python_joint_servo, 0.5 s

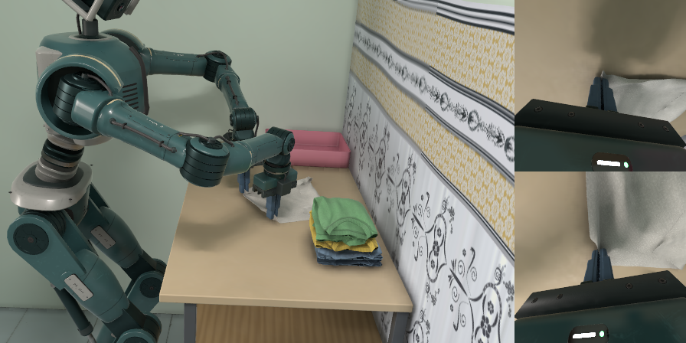R joints 73 28 -86 86 -101 80 -68, 496 -93 20, 0 11 -99, 82 57 6, 2. L joints 86 26 -106 102 78 -74 5, 427 76 16, 6 2 -100, 96 27 6, 2. Torso joints 344. Base. Camera 341 -1385 646, 8 93 -37, 100 -6 6
right.servo_j([1.272, 0.492, -1.496, 1.499, -1.767, 1.395, -1.183])
right.gripper.move(0.002)
left.servo_j([1.494, 0.459, -1.848, 1.787, 1.367, -1.287, 0.082])
left.gripper.move(0.002)
torso.move(0.344)
base.move(0.000, 0.000, 0.000)

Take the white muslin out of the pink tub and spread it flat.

right.servo_j([1.339, 0.511, -1.450, 1.534, -1.725, 1.449, -1.150])
right.gripper.move(0.000)
left.servo_j([1.592, 0.482, -1.814, 1.804, 1.440, -1.336, 0.023])
left.gripper.move(0.000)
